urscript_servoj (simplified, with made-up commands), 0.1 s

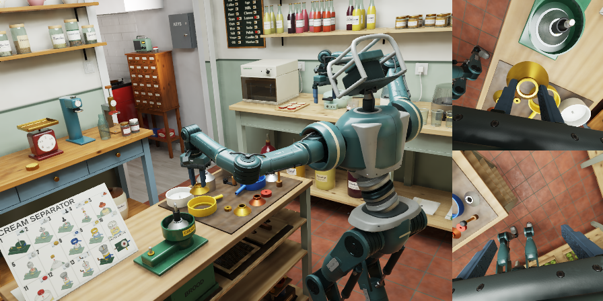R joints 137 33 -118 81 -53 98 -140, 476 -203 397, 0 0 -100, 0 -100 0, 110. L joints 81 95 -67 87 -89 103 -66, 328 597 234, 1 -2 -100, 85 53 0, 36. Torso joints 387. Base. Camera -955 1119 870, 83 -43 -35, -49 -87 -10
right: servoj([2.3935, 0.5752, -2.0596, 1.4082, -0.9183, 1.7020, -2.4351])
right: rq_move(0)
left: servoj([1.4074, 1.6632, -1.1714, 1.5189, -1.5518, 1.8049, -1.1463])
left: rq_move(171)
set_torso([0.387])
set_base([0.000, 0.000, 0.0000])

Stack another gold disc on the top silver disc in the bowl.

left: servoj([1.4070, 1.6357, -1.1229, 1.3166, -1.6241, 1.8466, -1.3326])
left: rq_move(191)
set_base([0.000, 0.000, 0.0001])
